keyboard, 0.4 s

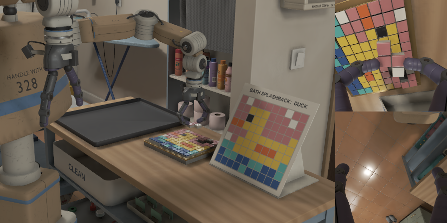R -224 332 1002, 0 100 0, 33 0 95, 126, tips 0 -74 146, 0 74 147. L 102 610 1685, 0 100 0, 87 0 50, 32, tips 0 26 130, 0 -23 131. Base. Camera 688, 0 32 95, 100 -1 0

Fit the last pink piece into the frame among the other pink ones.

R> a2 r1 L> a1 r1 x15 B 23 -28 -2.0
